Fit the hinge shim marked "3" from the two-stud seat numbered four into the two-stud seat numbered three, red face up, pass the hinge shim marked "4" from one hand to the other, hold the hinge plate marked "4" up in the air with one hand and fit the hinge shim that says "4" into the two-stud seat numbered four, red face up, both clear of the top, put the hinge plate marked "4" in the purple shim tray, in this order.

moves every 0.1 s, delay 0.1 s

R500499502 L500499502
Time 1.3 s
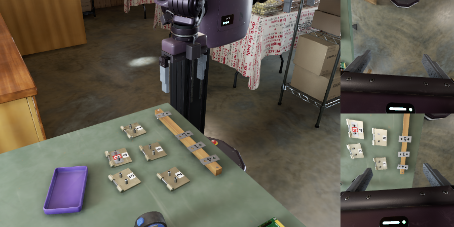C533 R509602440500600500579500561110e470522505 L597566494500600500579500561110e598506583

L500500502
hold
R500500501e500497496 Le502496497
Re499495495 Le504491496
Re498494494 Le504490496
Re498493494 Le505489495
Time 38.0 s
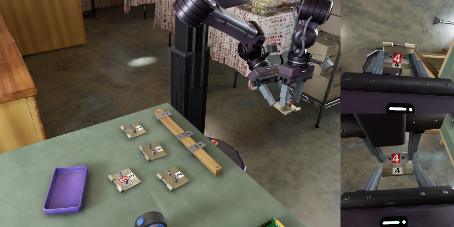C533 R592637475541555427417490446070e516556469 L596635470496599488416490447054e628551544

L499500501507501504500
L500499501506501504500
L500498502505500504500e476494492
L500498502504500503500
hold
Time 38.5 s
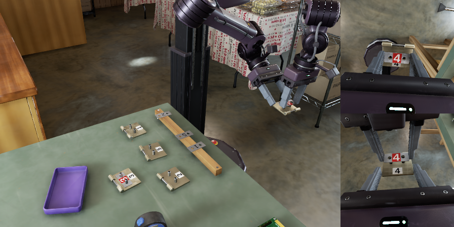C533 R592637475541555427417490446070e516557469 L596636469488599501416490447054e617549539

hold
L501499504
hold
hold
R500498501
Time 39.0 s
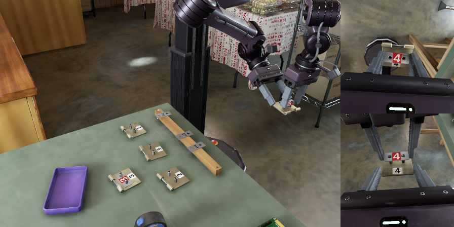C533 R592637475541555427417490446070e516556469 L596635469487599503416490447054e614549538

R500497500
R500497500
R500496501
hold
hold
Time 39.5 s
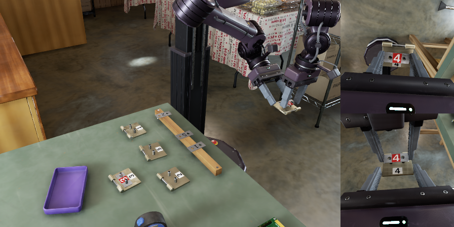C533 R592636475541555427417490446070e515556469 L596635469487599503416490447054e614549538

hold
R501498502
R502498502
R501498502
R501497502
hold
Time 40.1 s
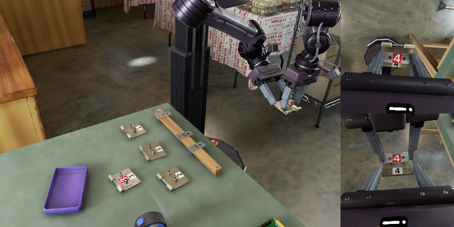C533 R593636475541555427417490446070e515557469 L596635469487599503416490447054e614549538

R500498502
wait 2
R500497502
R500496502
R500495502
R501494502
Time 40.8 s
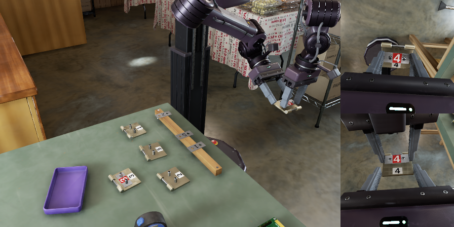C533 R593635475541555427417490446070e514557469 L596635469487599503416490447054e614549538

R501494501
R500495501
hold
hold
hold
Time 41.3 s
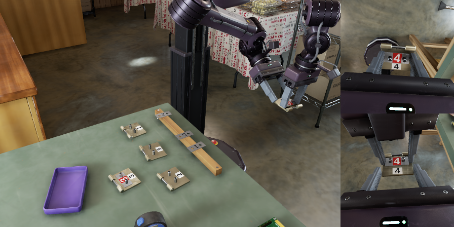C533 R593633475541555427417490446070e513557469 L596635469487599503416490447054e614549538

L500499504500500500510
L500499504500500500507
hold
hold
R501498502
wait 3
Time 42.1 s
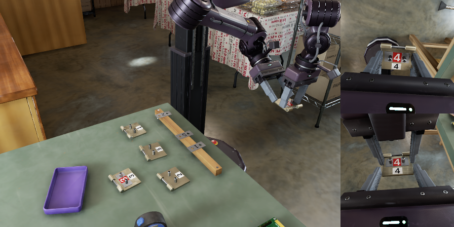C533 R593633475541555427417490446070e513558469 L596635469487599503416490447061e614549538

R500498502
hold
L499499505
hold
R500498502499499500500
hold
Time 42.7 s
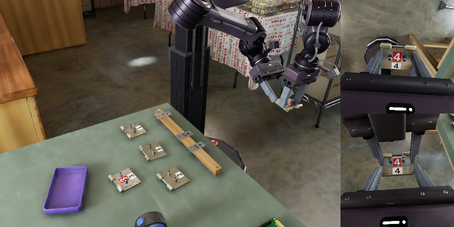C533 R593633475541555428417490446070e513558469 L596635469487599503416490447061e615549538

hold
L501492503
L503484504e506487501
L510477509e521479505
R499498501e502498500 L519475516e533477510
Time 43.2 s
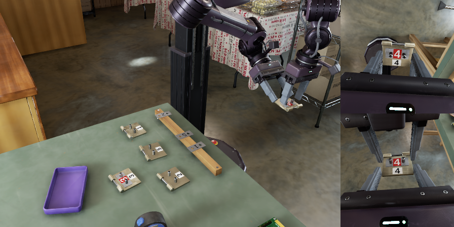C533 R593633475542555428417490445070e513557469 L596632469487599503416490447061e617546539

R495498497500502499500e500492499 L530480526e542477517
R489497491500505499500e492494499 L537488532e544476523
R477497482500508499500e480495499 L540493535e540475526
R466496474500511499500e471492499 L539492534e534477527
R459495469500513499500e466492500 L536492532e530486527
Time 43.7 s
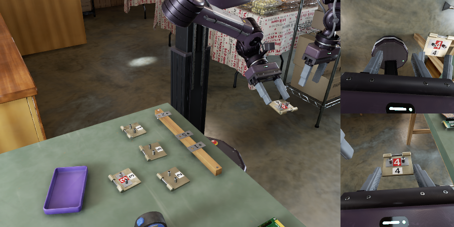C533 R585633468535555424412492453070e508556469 L616623484487599503416490447061e641532550

R457495467500514499500e465494502 L532493529e525492525
R457495467500514499500e464495505 L525495522
R456496468500515499500e463496507 L516496514
R455495469500515498500e464497510 L507498507
R454495470500516498500e466500512 L502499503
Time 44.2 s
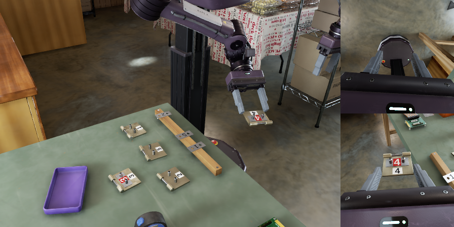C533 R564631451517556419403494475070e487552471 L629620495487599503416490447061e653527563

R454495471500516499500e467504515
R453496472500516499500
R454495473500516499500
R453494474500517499500
R452495476500518499500
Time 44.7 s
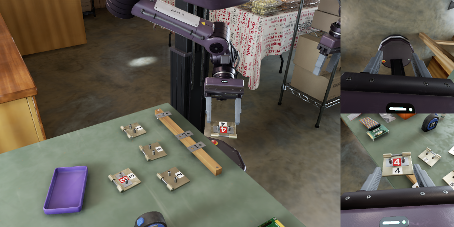C533 R535629433491557419400497509070e468553479 L629620496487599503416490447061e654527563

R452494476500518498500
R451495477500518498500
R451494478500518499500
R452494481500519499500 L500499502
R452495483500519499500
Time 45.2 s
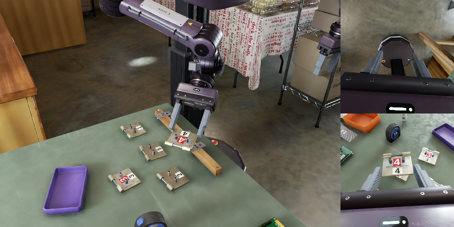C533 R507627419465559427410499543070e462554484 L629620496487599503416490447061e654527563

R453495484501518499500
R454495485501518499500
R454495487500518499500
R454495489500518499500
R455494490500519498500 L500499502
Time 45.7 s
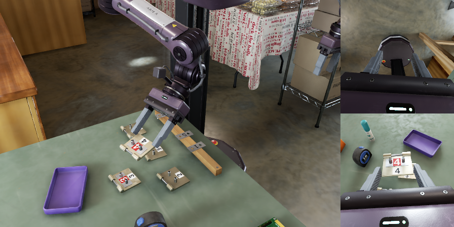C533 R481626410444562445430501572070e461552484 L630620496487599503416490447061e654527563

R456494491500519498500
R456495493500518499500
R457495494501518499500e509501493
R458495494501518499500
R458495494500518499500
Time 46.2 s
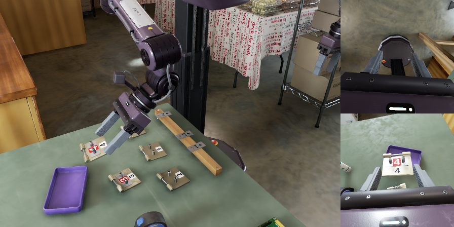C533 R456624405430565470461501592070e462552483 L629620496487599503416490447061e654527563

R460495495500517499500
R464495496500515499500
R474496498500511500500
R484496499500507500500
R493496501
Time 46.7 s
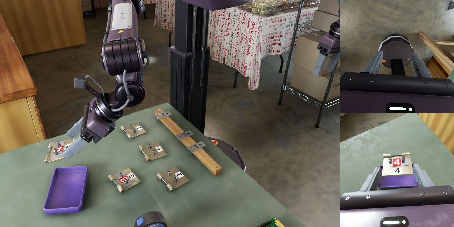C533 R437623402427567491488500599070e470553479 L629620496487599503416490447061e654527563

hold
hold
R501498502500500501500
hold
L500500500
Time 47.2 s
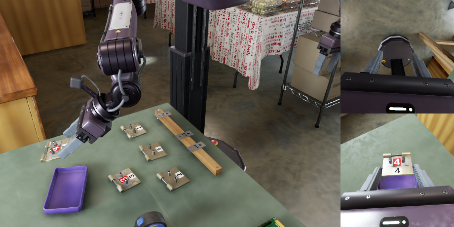C533 R436623401426567492489500599070e471554478 L630620496487599503416490447061e654527563

hold
R500498503 L500499501
hold
hold
hold
R501502502e505505497 L501504502e498506497
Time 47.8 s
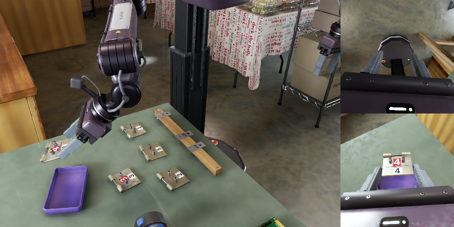C533 R436623401426567492489500599070e471554478 L629620495487599503416490447061e654527563

R501510502e505513497 L501511502e498513497
R501517502e505521498 L500519502e498520497
R500522502500500501500e505524498 L500524501e497524496
R500524502e506524498 L500526502e497525496
R501520503e504522498 L500522502e498522497
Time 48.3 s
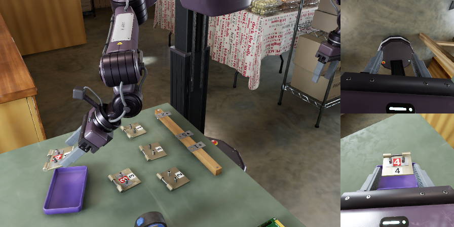C533 R436630401426567492489500599070e471561478 L630627495487599503416490447061e653535563

R501517503e503521498 L500518502e498521497
R500517503e504521498 L500518503e498520497
R500517503e504520498 L500518503e498520497
R501514502e503519498 L500516502e498518497
R501508502e502516498 L500510501e497514498
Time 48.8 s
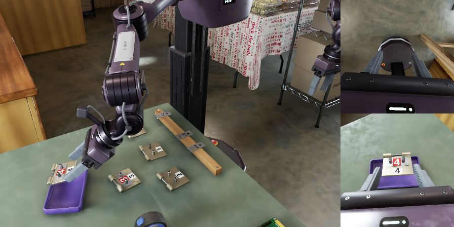C533 R436643402426567492489500599070e472572478 L629640495487599503416490447061e654546563

hold
hold
hold
hold
hold
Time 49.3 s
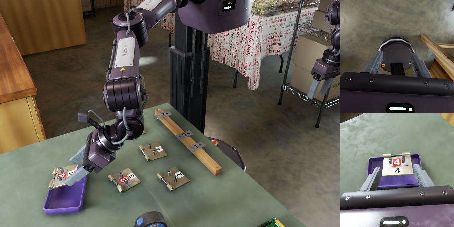C533 R436645401426567492489500599070e471576478 L629643495487599503416490447061e654549563

R501505502500500500500
R500510502
R500512502
R501511502
R501508502
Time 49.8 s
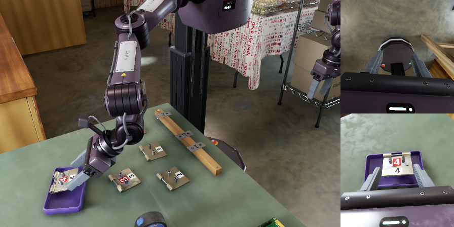C533 R436650401426567492489500599070e472578477 L629643495487599503416490447061e653549563

R500506503 L501499502
R500506503
R501506502
R501507502
R500506502
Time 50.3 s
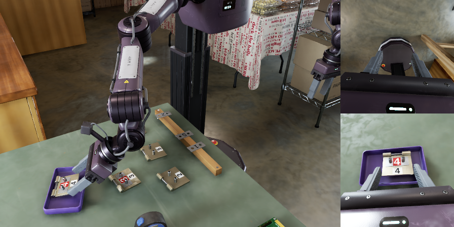C533 R436654401425566492489500599070e474580477 L630643495487599503416490447061e653549563

hold
hold
R500499502
hold
R500500502499500499510
hold
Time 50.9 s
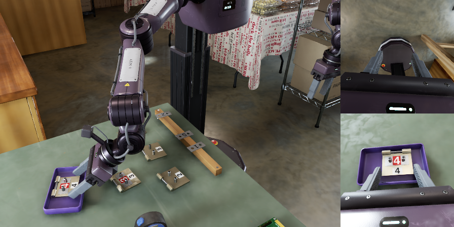C533 R436656401426566492489499599069e475581477 L630643495487599503416490447061e653549563

hold
hold
hold
hold
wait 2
R500491503500500500500
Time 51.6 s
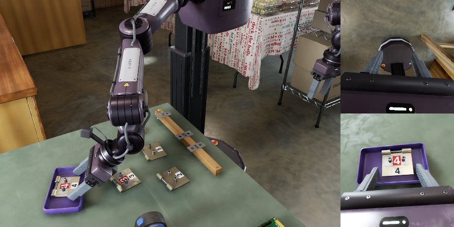C533 R436657401426567492489500599080e475581477 L630643495487599503416490447061e653549563

R501483503
R505472503
R508466503
R506474503
R504487503
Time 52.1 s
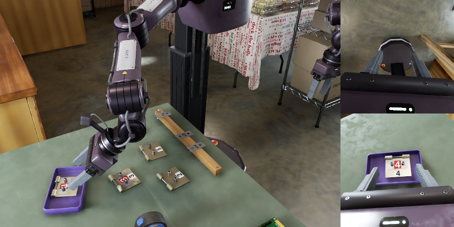C533 R437646402426567492489500599080e471576478 L630643495487599503416490447061e653549563

R503493502
R503494502
R504494502e503505500
R503493502e502508501
R505493501500499500500e503511502
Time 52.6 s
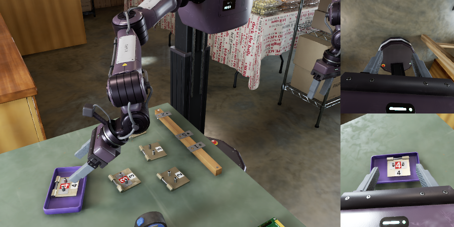C533 R440641401426567492489500599080e471576478 L630643495487599503416490447061e653549563

R510493498500498500500e503517503
R507493501e502522506
R498493506500501500500e499522508
R496492506500502500500e501515505
R500492504e504508501
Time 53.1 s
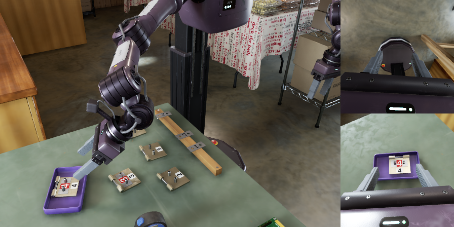C533 R441638402427567491488500599080e471585481 L630643495487599503416490447061e653549563

R503492503e504505500
R506489502e505510502
R507486503e508514503
R504489504e506510501
hold
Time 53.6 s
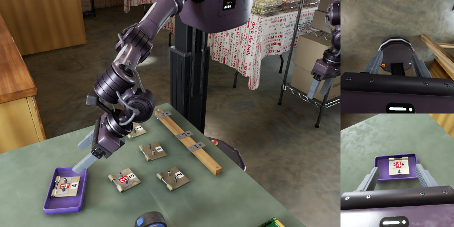C533 R443633402427567492489500599080e473591482 L630643495487599503416490447061e653549563

hold
hold
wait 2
R501498504
hold
R501498504
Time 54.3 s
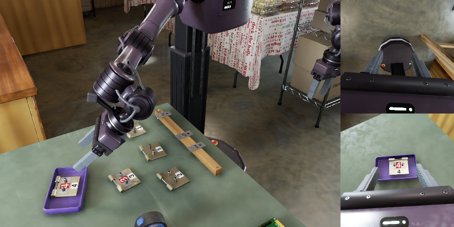C533 R443632402426567492489500599080e474592482 L630643495487599503416490447061e653549563

hold
hold
hold
hold
hold
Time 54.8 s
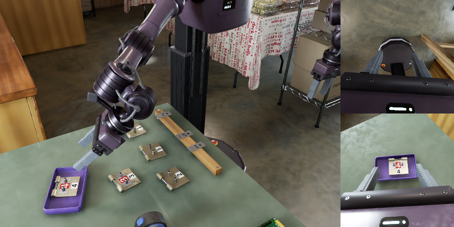C533 R443632402426567492489500599080e474592482 L630643495487599503416490447061e653549563

hold
hold
hold
hold
hold
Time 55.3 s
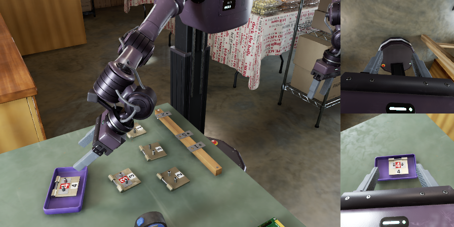C533 R443632402426567492489500599080e474592482 L630643495487599503416490447061e653549563

done
